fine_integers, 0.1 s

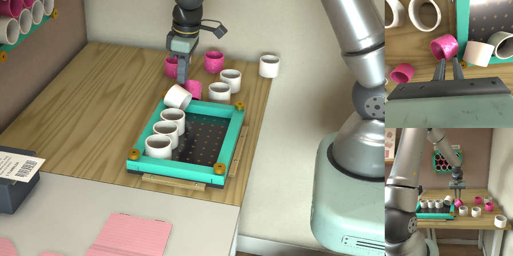R 500 -183 85, 6 1 -100, 0 100 1, 16. Camera 203 1016 747, 18 -81 -55, -97 -23 3
50016,-18326,8477,-12,30865,163,1567

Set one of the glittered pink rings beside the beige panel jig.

52056,-22925,8377,-18,31033,10,1567
